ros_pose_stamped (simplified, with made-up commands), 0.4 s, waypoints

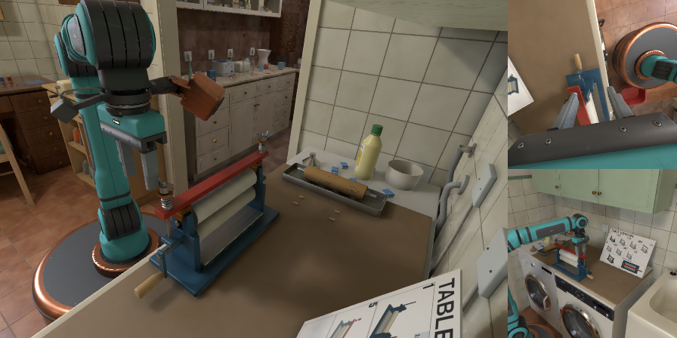R 399 -380 254, 0 0 -100, -87 49 0, 53. Base. Camera 625 -764 510, -6 87 -49, 99 10 7
pose: {position: {x: 0.3990, y: -0.3805, z: 0.2540}, orientation: {x: -0.507, y: 0.862, z: -0.002, w: 0.000}}
gripper: {position: 0.0531}
base: {forward: 0.0000, left: 0.0000, turn_left: 0.000}

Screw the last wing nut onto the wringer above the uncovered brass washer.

pose: {position: {x: 0.4402, y: -0.3634, z: 0.2540}, orientation: {x: -0.504, y: 0.864, z: 0.001, w: 0.001}}
gripper: {position: 0.0528}
base: {forward: 0.0000, left: -0.0010, turn_left: 0.000}
